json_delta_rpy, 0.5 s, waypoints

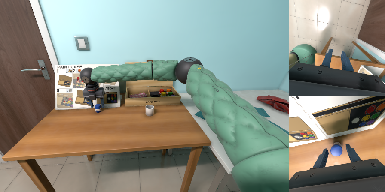R 847 111 846, 17 -3 -98, -15 -99 0, 57. L 741 564 963, 0 1 -100, 98 -19 0, 29. Base. Camera 152 -17 1244, 86 -22 -46, -24 -97 1

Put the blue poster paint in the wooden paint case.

{"right": {"position": {"x": -0.2, "y": 0.2, "z": 0.4}, "rotation": {"roll": -0.1, "pitch": 0.0, "yaw": -0.5}, "grip": 0.28}, "left": {"position": {"x": -0.2, "y": 0.1, "z": 0.1}}}
